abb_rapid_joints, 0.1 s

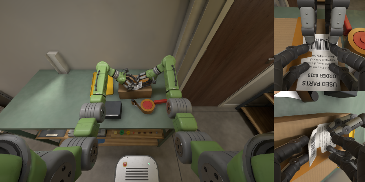R joints 0 31 36 37 89 -128 -37, 634 -29 1000, -3 67 -74, -3 74 67, 37, tips 19 -25 147, 18 29 147, -18 27 147, -18 -27 147. L joints 2 24 42 33 91 -118 47, 635 23 992, 3 -77 -63, -100 -4 0, 35, tips 18 25 146, 18 -25 147, -18 -26 147, -18 25 147. Torso joints 739. Base. Head 0 52. Camera 109 2 1578, 61 0 -79, 0 -100 0
T_ROB_R: MoveAbsJ [0.2,30.9,36.1,37.1,89.4,-128.1,-36.6], vmax, fine, tool0;
T_ROB_R: g_MoveTo 37.3;
T_ROB_R: Set_thumb [18.6,-24.8,146.7];
T_ROB_R: Set_index [18.4,28.5,146.7];
T_ROB_R: Set_middle [-18.4,27.4,146.9];
T_ROB_R: Set_ring [-18.4,-26.8,147.4];
T_ROB_L: MoveAbsJ [1.9,24.2,42.4,33.2,90.7,-117.9,47.2], vmax, fine, tool0;
T_ROB_L: g_MoveTo 34.6;
T_ROB_L: Set_thumb [18.3,25.2,146.5];
T_ROB_L: Set_index [18.4,-25.4,146.7];
T_ROB_L: Set_middle [-18.4,-25.7,147.1];
T_ROB_L: Set_ring [-18.4,25.4,146.7];
Set_torso [738.8];
Set_base [0.0,0.0,0.0];
Set_head [-0.1,52.0];

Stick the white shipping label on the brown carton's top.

T_ROB_R: MoveAbsJ [1.4,31.0,37.7,36.4,90.6,-130.4,-35.2], vmax, fine, tool0;
T_ROB_R: g_MoveTo 42.0;
T_ROB_R: Set_thumb [18.5,-24.4,146.6];
T_ROB_R: Set_index [18.4,32.0,147.4];
T_ROB_R: Set_middle [-18.4,27.7,147.3];
T_ROB_R: Set_ring [-18.4,-26.3,146.3];
T_ROB_L: MoveAbsJ [1.9,24.3,41.7,32.9,90.0,-117.8,46.9], vmax, fine, tool0;
T_ROB_L: g_MoveTo 34.0;
T_ROB_L: Set_thumb [18.4,26.2,147.0];
T_ROB_L: Set_index [18.4,-24.9,146.6];
T_ROB_L: Set_middle [-18.4,-26.1,146.6];
T_ROB_L: Set_ring [-18.4,26.0,146.6];
Set_head [-0.2,52.0];
